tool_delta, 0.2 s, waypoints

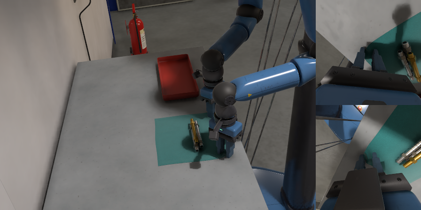R 122 834 1125, 0 100 0, -66 0 -75, 24. L 133 834 907, 0 100 0, -75 0 66, 24. Base. Camera 847, -6 57 82, 99 11 0

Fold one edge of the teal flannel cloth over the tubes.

R500504503500500500490 L500504503500499500490 B500500500
